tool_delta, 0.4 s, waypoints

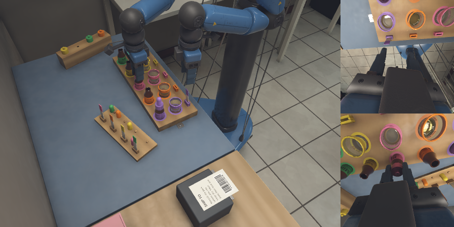R -121 703 765, -1 100 -1, 47 0 -88, 27. L 60 647 703, 0 100 0, -24 0 97, 51. Base. Camera 792, 0 77 63, 100 0 0

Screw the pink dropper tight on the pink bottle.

R501499511501500598487 L501499500500500500500 B500500500
